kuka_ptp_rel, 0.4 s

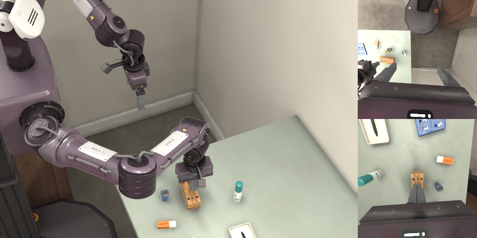R joints 107 53 -122 99 -70 7 47, 482 -297 107, 0 0 -100, -100 4 0, 0. L joints 157 1 -124 109 -34 53 -155, 374 -42 332, 0 0 -100, 0 100 0, 110. Torso joints 760. Camera 78 -1252 1652, 22 61 -76, 94 -33 1

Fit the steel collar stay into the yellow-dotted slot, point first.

R: PTP_REL {A1 2.95, A2 -1.50, A3 -2.95, A4 0.91, A5 1.30, A6 1.72, A7 -17.71}
R: GRIP(0.5)
L: PTP_REL {A1 0.21, A2 0.08, A3 0.05, A4 -0.08, A5 -0.06, A6 0.29, A7 -0.06}
SET_torso({t1 -1.9})
